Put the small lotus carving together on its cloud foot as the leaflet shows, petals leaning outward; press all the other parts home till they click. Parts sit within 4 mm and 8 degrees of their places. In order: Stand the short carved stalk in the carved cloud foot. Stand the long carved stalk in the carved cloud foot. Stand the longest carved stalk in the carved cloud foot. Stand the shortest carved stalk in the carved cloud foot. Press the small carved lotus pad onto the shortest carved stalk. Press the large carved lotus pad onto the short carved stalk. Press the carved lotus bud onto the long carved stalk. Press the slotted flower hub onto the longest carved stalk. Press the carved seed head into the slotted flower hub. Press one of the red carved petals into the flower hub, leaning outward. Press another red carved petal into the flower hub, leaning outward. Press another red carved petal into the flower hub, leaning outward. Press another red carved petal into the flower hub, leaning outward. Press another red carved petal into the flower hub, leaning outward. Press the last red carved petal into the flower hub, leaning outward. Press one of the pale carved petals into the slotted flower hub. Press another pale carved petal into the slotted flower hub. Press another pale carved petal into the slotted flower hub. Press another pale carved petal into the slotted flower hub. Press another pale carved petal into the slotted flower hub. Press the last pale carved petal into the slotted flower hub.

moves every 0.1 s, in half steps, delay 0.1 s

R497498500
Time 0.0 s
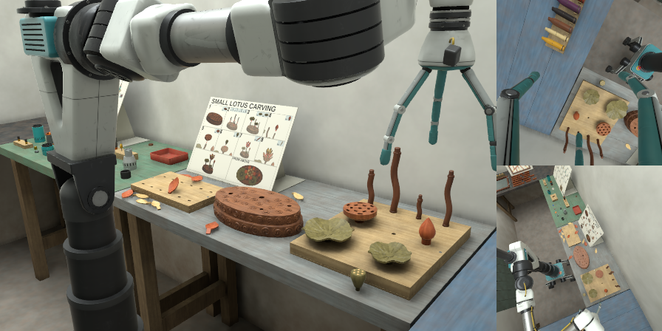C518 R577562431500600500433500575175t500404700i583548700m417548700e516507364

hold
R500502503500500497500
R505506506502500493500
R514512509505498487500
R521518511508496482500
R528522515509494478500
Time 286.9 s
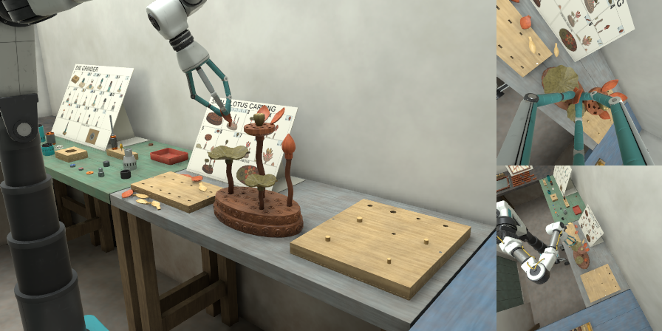C518 R483563551547587516585461465003t500484698i504501699m496501699e480472461

R533464462459428464500e473500430
R528474466462438467500e476504435
R521492475471454475500e482510454
R512510484479470484500e490512468
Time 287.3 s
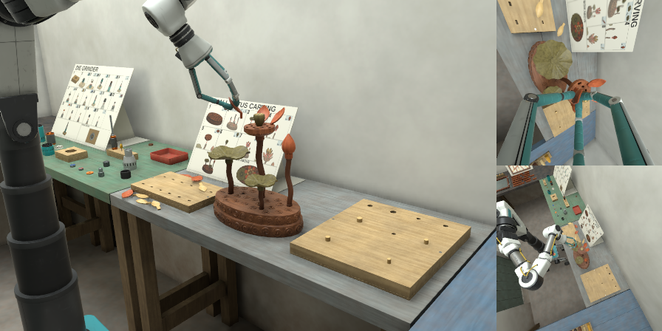C518 R490556544556580519580441511003t500484698i504501699m496501699e476471451

R506520492488484490500e497512481
R502522496e499512490
Re496508490
R497506500500500500500
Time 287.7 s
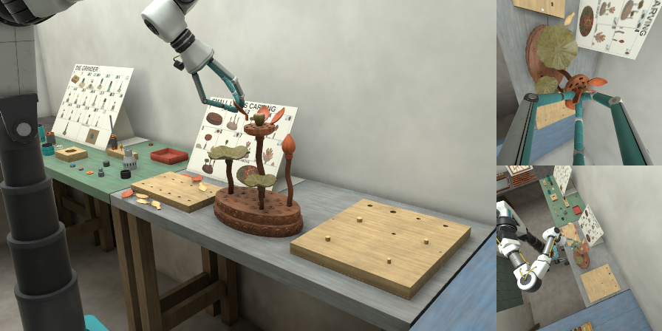C518 R493558542560578520573437527003t500484698i504501699m496501699e476472449

R496502501
hold
hold
hold
hold
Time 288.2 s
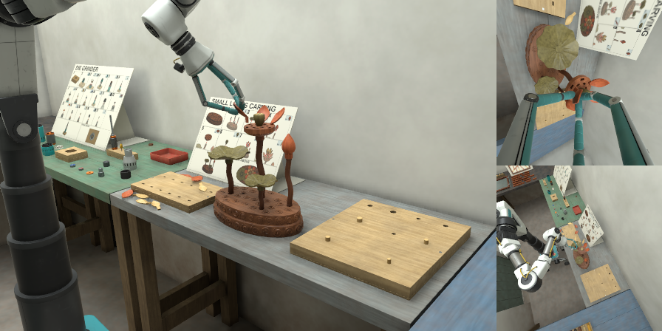C518 R492560542560578520573437527003t500484698i504501699m496501699e476472449

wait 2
R497498500500498500500
hold
R494500500
R492504500
R489508500
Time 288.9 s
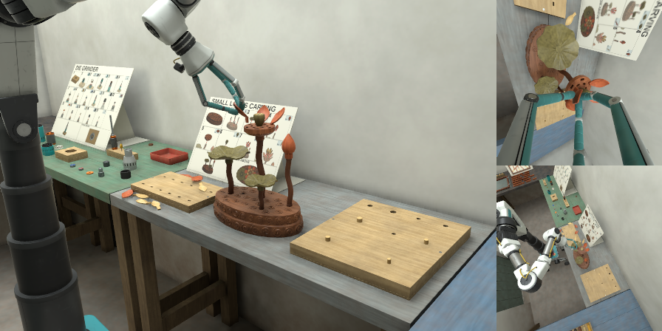C518 R492560542559578520573437527003t500484698i504501699m496501699e475473448

R487510498500500497500
R489510497
R494508497
R500506500
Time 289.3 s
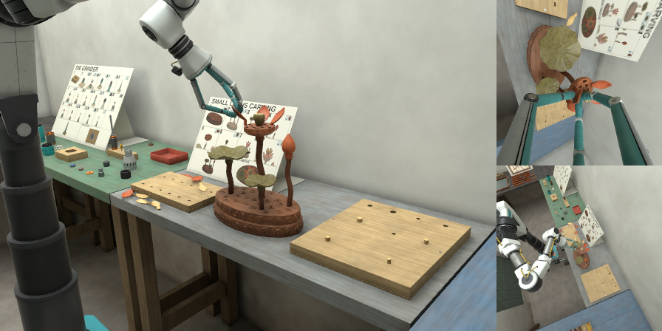C518 R491561541560577520572437527003t500484698i504501699m496501699e476473449

R504506499e494522481
R503508500
R500510500
R496510501
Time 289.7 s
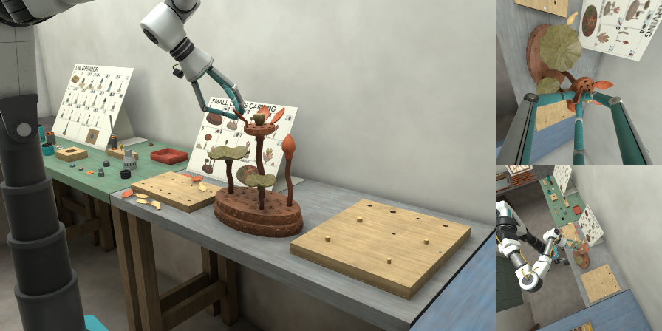C518 R492563541560577520572436527003t500484698i504501699m496501699e476475449

R496512501
R496512501
hold
hold
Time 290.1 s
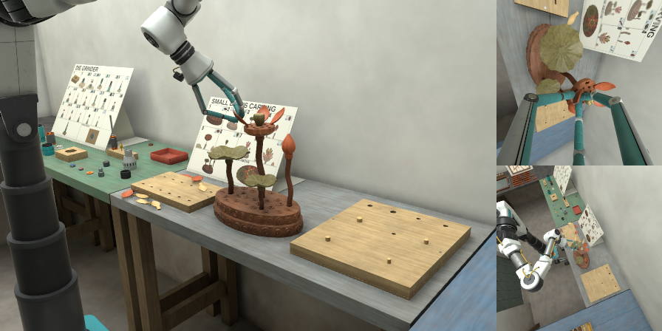C518 R492565541560577520572436527003t500484698i504501699m496501699e476476449

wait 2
Rt500507498i488494495m512494495
R494496500t500502500i497498499m503499499
Rt500499500i501500500m499500500
Rt500499500i501501500m499501500
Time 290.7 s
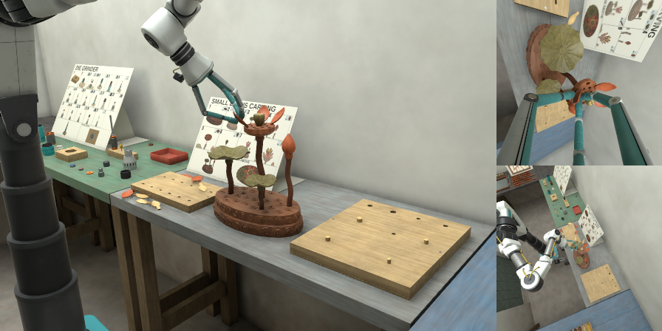C518 R492565541560577520572436527004t500484698i504502700m496501699e476476449

R494496500t500498500i502501500m499501500
R494492500t500498500m498501500
R490484498t500493500i507504500m492504500
R486476497t500492501i512508500m488508500
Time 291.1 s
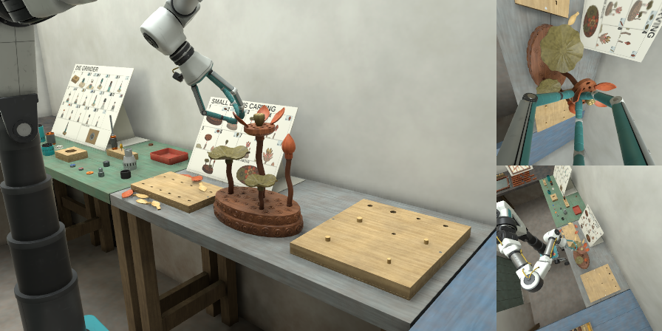C518 R492564541560577520572436527010t500480699i507503700m493503700e476476449

R480470496t500495501
R478464496t500500501
R478464496t500502500
R480468496t500503500
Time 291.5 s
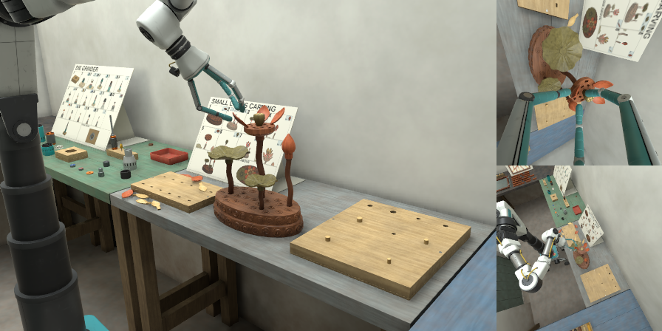C518 R489561541560577520572436527032t500474700i518511700m482510700e476475448

R485476495t500503500
R489484497500502500500
R492490500
hold
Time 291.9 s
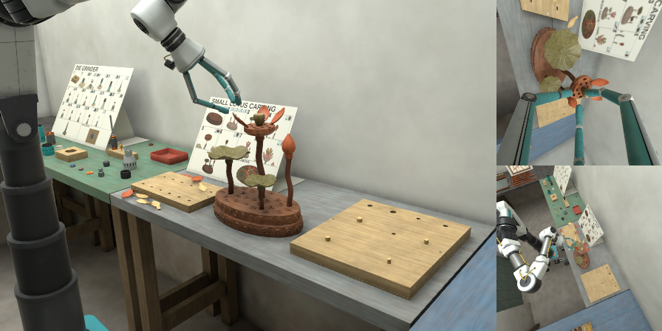C518 R487556540560577520572436527030t500478700i518511700m482510700e475474446

R496498501500500500500
hold
hold
R496492504t500498500i502501500m498501500
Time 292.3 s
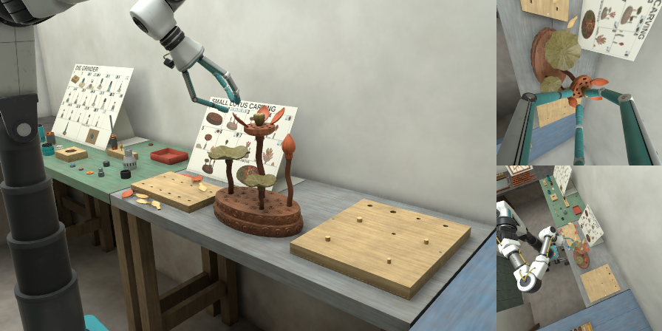C518 R487556540560577520572437527030t500478700i518511700m482510700e475474447

R492488512501502504500t500496500i504502500m495503500
R483494535502508511500
R472508558503514519500
R461536588506520527500e539480616
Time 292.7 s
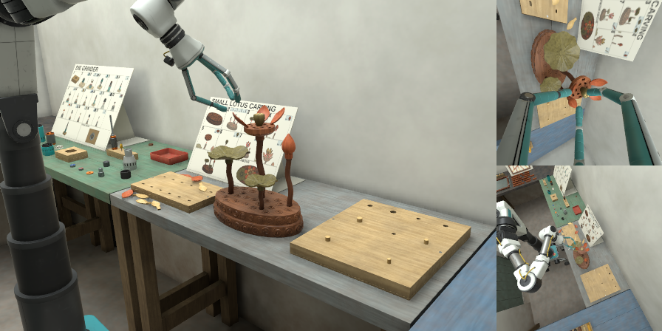C518 R486555541559578520574438526038t500474700i522513700m478513700e476473449

R453562608506524533500e541494642
R448586615506526536500e536514646
R447602617506528536500e530538641
R449610613506528536500e519554632
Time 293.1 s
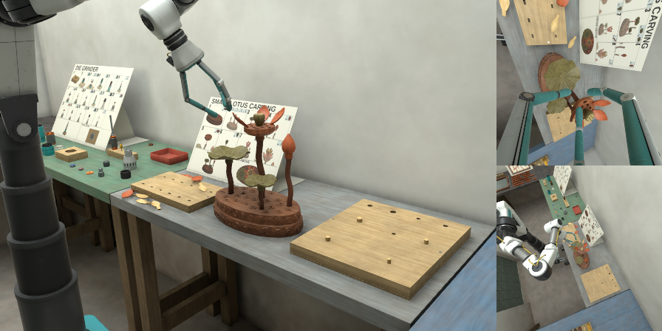C518 R479564557547587515586451514039t500474700i522513700m477513700e483471472

R450614611504528534500
R452616610504528534500
R452618610501528534500
R452618610501528534500
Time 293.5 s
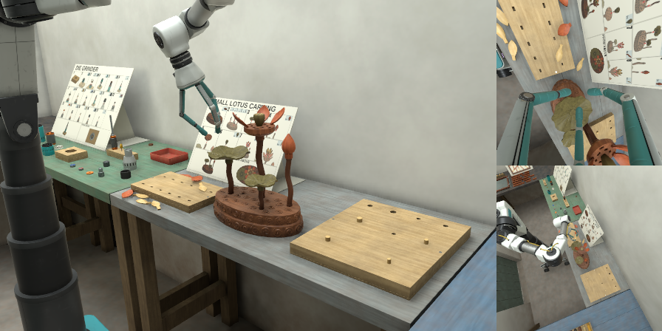C518 R471583575532594510595468498039t500474700i522513700m477513700e485480495

R450618611500530533500
R449616610499530531500
R450616608497530530500
R455612601496528528500
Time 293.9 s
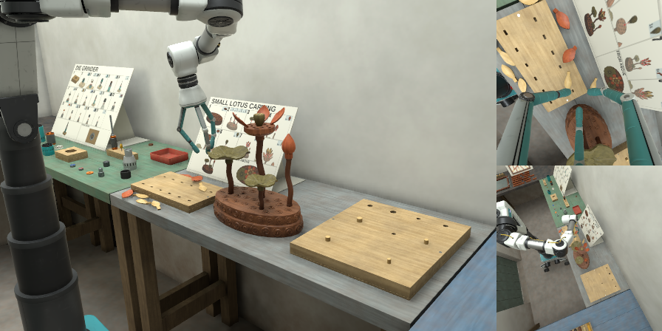C518 R462603592515599505597487482039t500474700i522513700m477513700e482495514

R461604590496524525500
R469582567498518518500
R480558543500512511500
R489532521
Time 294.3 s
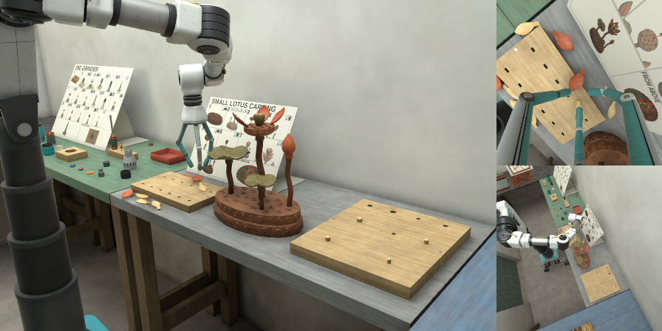C518 R455620608500600500595500468039t500474700i522513700m477513700e474511528

R494514508
hold
hold
hold
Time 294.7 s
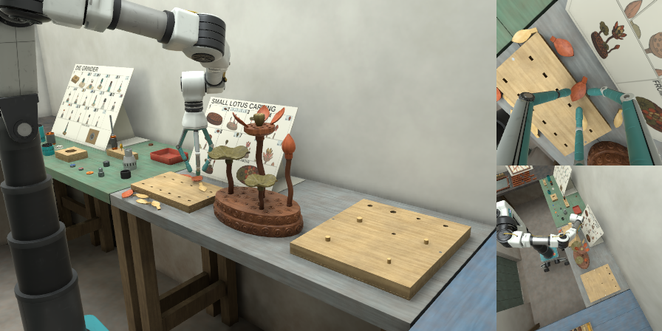C518 R453624610498600501594502465039t500474700i522513700m477513700e472514531

R500506497500498500500
R502514496500496500500
R503524494
R503526494500496500500
R502526496
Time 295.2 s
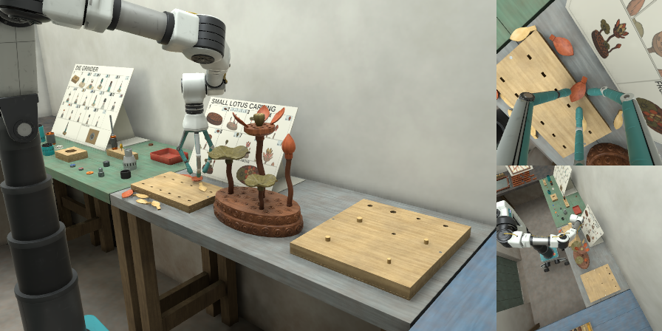C518 R454626610497600501594503467039t500474700i522513700m477513700e472515530

R501522499
R500516500
R499512501
R497506500
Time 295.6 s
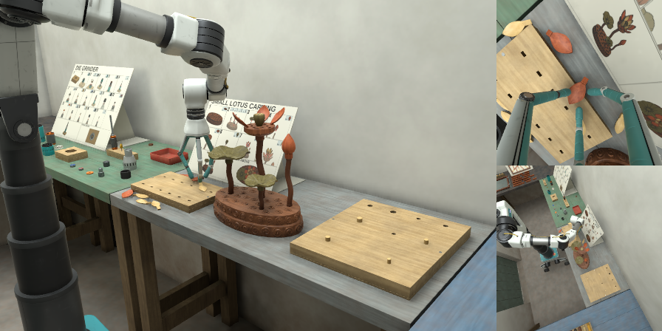C518 R454630609497600501595503468039t500474700i522513700m477513700e471517530

hold
hold
Rt500501500i496498500m503498500
Ri494497500m505497500
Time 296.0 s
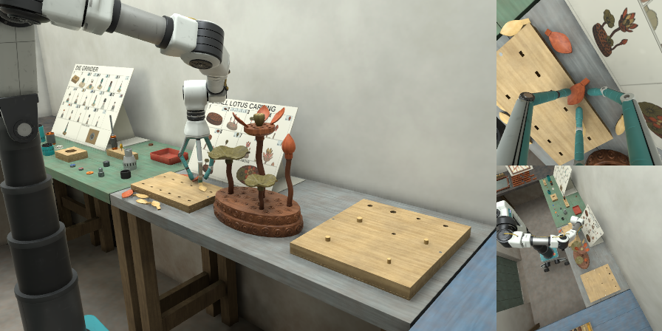C518 R454631609497600501595503468039t500474700i522513700m477513700e471518531

hold
Ri494497500m505497500
Ri494496500m505497500
Ri494496500m505497500
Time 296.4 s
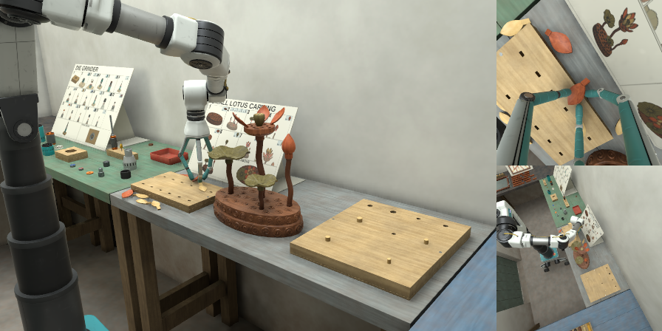C518 R454631609497600501595503468029t500475700i515509700m483510700e471518531

Ri494496500m505497500
Ri494497500m505497500
Ri494496499m505497500
Ri494496499m505497500
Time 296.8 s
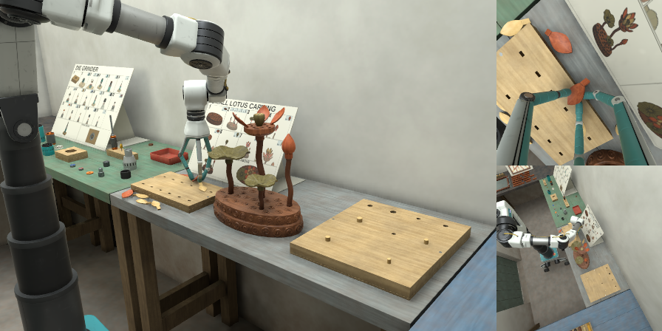C518 R454631609497600501595503468018t500475700i508505700m489506700e471518531

Rm505497500
Rm505497500
Rm502499499
Rt500506498i493496497m506497497
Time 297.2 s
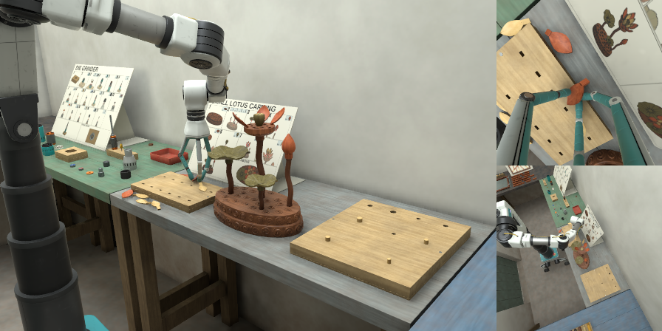C518 R454631609497600501595503468012t500474700i505502700m494503700e471518531

Rt500508498i490495496m509495496
Rt500507498
Rt500505499i489496496m511496496
Rt500506499i487495495m513495495
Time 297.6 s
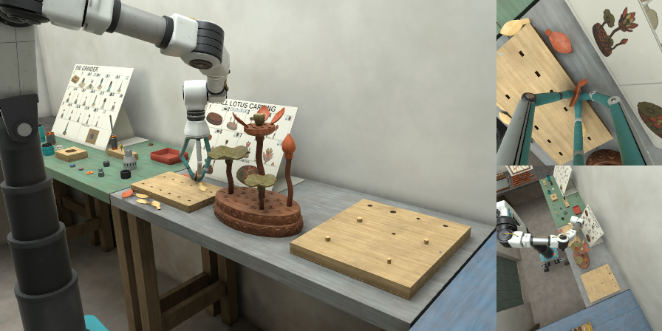C518 R454631609497600501595503468005t500481698i503499699m495501699e471518531

Rt500507498i486494494m514495494
Rt500507498i485494494m515494494
Rt500507498
hold
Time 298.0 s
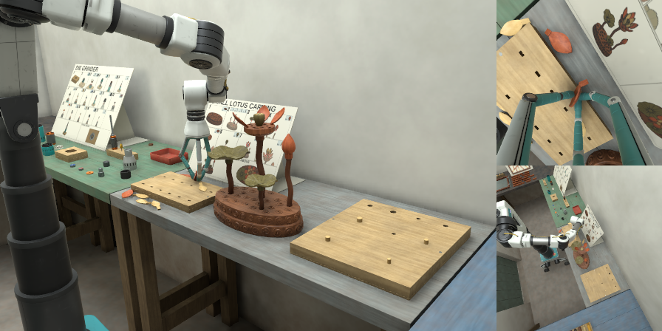C518 R454631609497600501595503468004t500482698i503499699m495500699e471518531

hold
R497492500
R497482500
R497472500
R497468500
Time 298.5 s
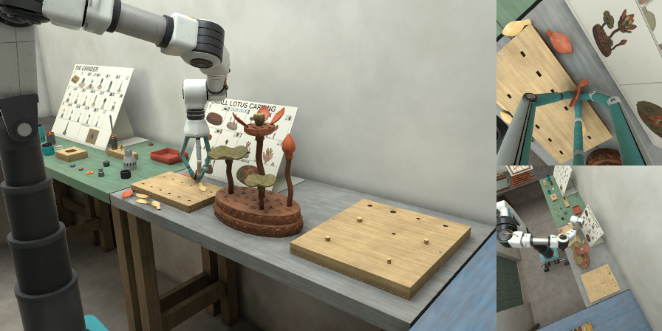C518 R454630609497600501595503468004t500482698i503499699m495500699e471517530

R497466500e509476498
R497468500
R499476501
hold
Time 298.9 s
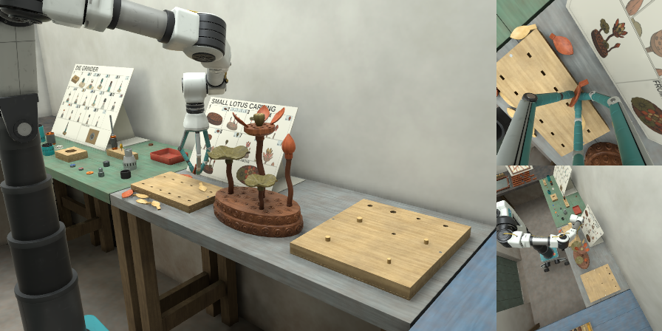C518 R454625609497600501595503468004t500482698i503499699m495500699e472514530

R497494500
hold
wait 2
R495496491500498494500
R489496483501494486500
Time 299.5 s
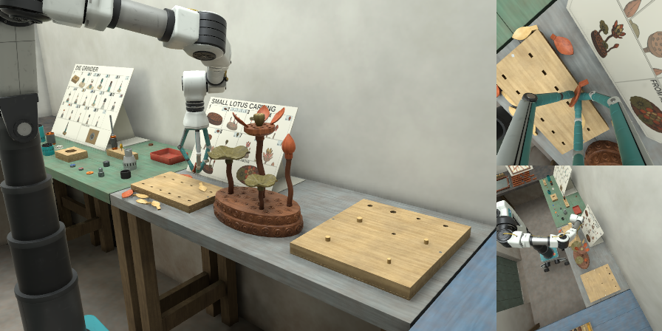C518 R454624609497600501595503468004t500482698i503499699m495500699e473513530

R478500461500488467500
R467504441499482452500
R458512422496476436500
R455518416494474429500
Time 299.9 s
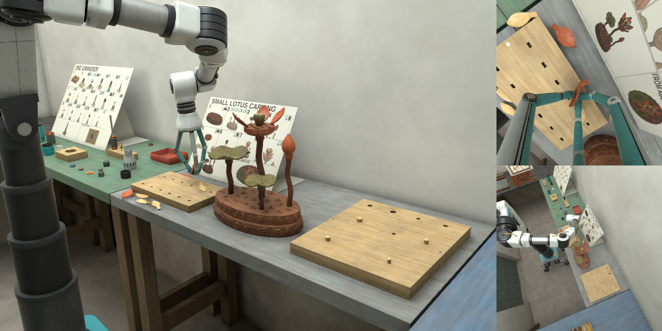C518 R453624604512599501596489473004t500482698i503499699m495500699e473509531

R461522425494476435500
R470524441494482446500
R482522462496488466500
R488518478497494481500
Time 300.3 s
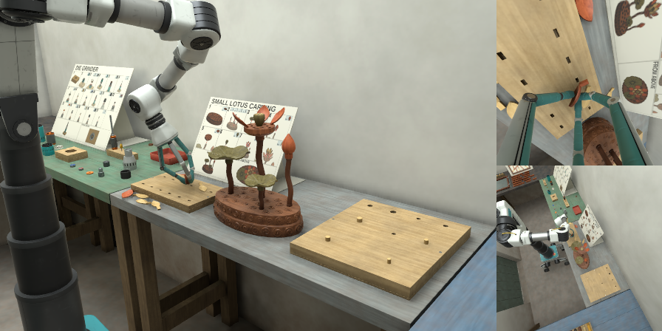C518 R449627592545589502588455487004t500482698i503499699m495500699e467508542

R493512490498498491500
hold
hold
hold
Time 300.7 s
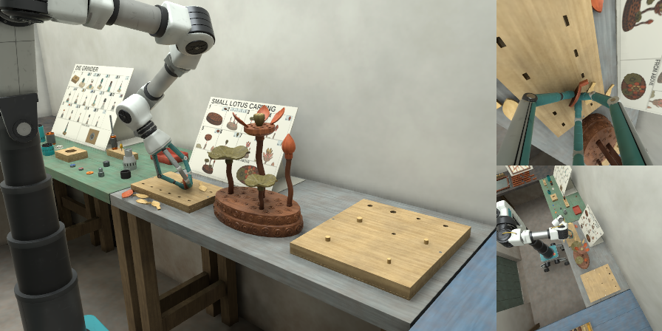C518 R448629589553585502585448489004t500482698i503499699m495500699e464510545

R497498500t500505499i488495495m511495496
R497496500t500502500i496498499m504498499
R496496501t500499500i501500500m499500500
R493496501t500499500i501501500m499501500
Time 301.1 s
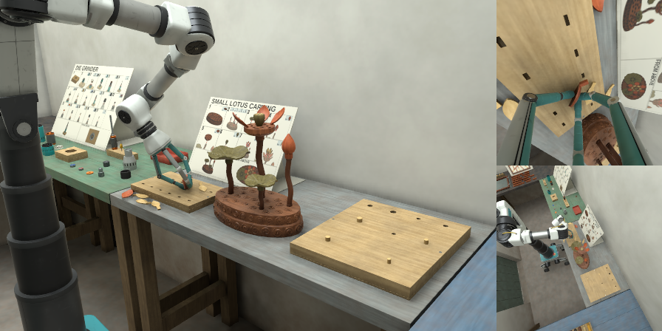C518 R448629589553585502585448490005t500482698i503499699m494500699e464510545

R489496502t500498499i502501499m499501499
R484496501t500498500i502501500m499501500
R480494502t500494500i506504500m494504500
R480490502t500488501i514510500m485510500
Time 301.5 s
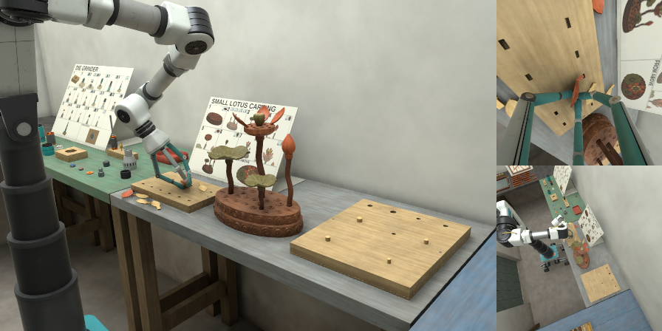C518 R447629589553585502585448490009t500480698i505500699m493502699e463510546

R484482501t500484501i520513500m482512500
R490474501t500489501i515511500m487509500
R493472501503502500500t500496501i508506500m494505500
R496474501504504502500t500502500
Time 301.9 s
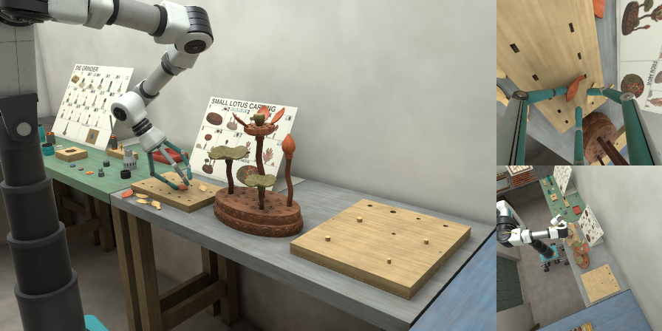C518 R445626589553585502585448490048t500463699i524513700m475513699e463509547

R499476501510514507500t500504500
R500476500516526515500t500504500
R500482500524542524500t500504500
R500488500531558531500t500503500
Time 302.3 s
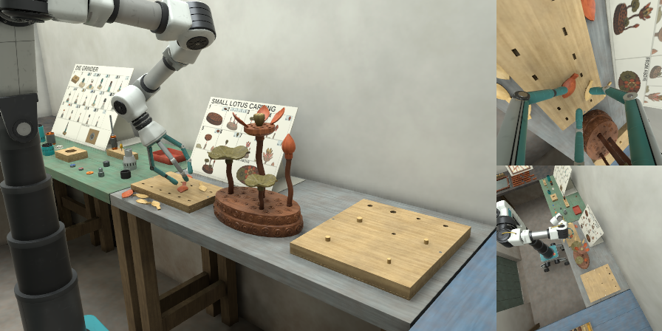C518 R444623589550587503585451482050t500467699i526515699m474515699e466507544

R501494501534568537500
R501496501534574540500
R501498501529576541500
R503498503527578541500
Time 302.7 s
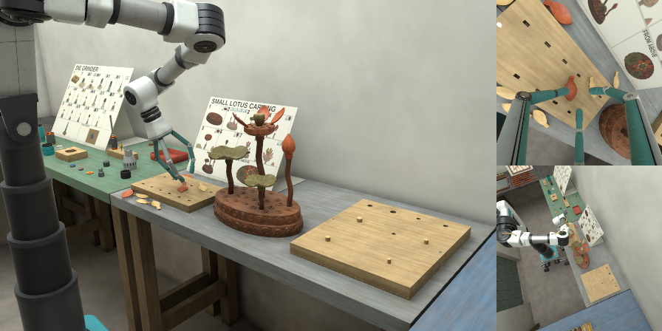C518 R444622590534594504580474445048t500469699i526515699m474515699e473509531

R503498503522578542500
R503498503518578540500
R501502501514572539500
R500508503510564534500
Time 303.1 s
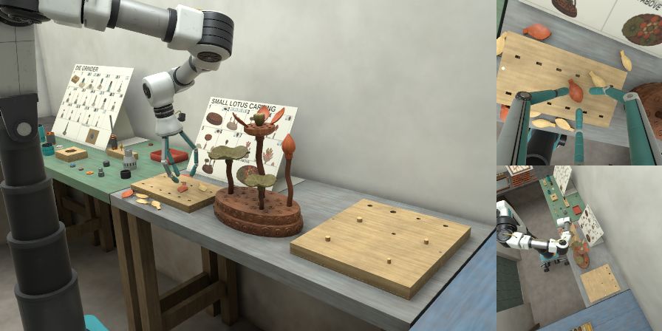C518 R443622590513599506551499414048t500470699i526515699m474515699e477514517

R500510503506546524500
R499512501504530516500
hold
hold
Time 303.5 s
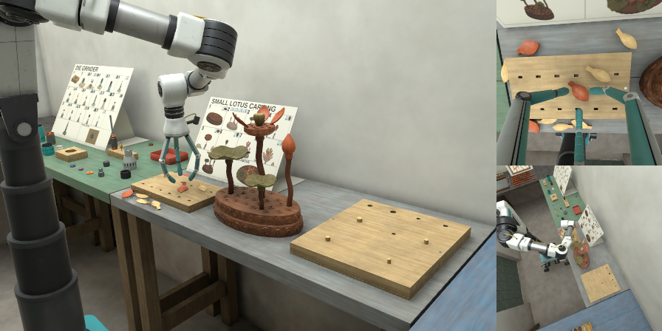C518 R442623591500600509522509403048t500470699i526515699m474515699e478518510

hold
hold
R497500500500506500500
R497500500500512500500
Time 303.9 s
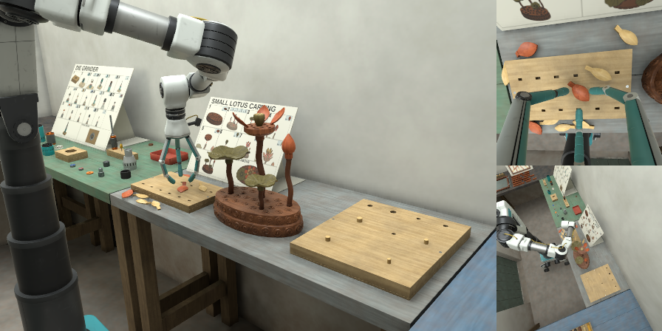C518 R442624591498600509520509402048t500470699i526515699m474515699e478519509

R499500501500518500500
R497500503500520500500
R497506503500526500500e498502504
R497514503500530500500
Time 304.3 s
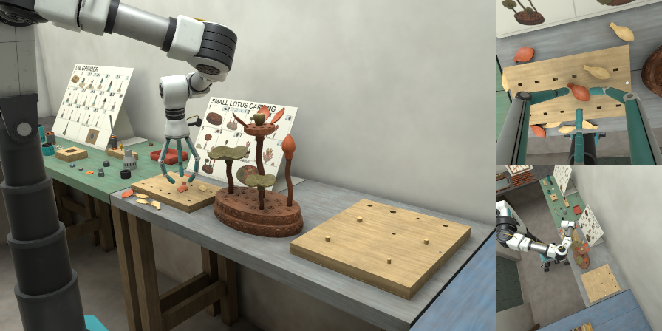C518 R442624591499600509510509401048t500470699i526515699m474515699e478519509

R497522503500530500500
R497526500500526500500
R497526500
R497522500
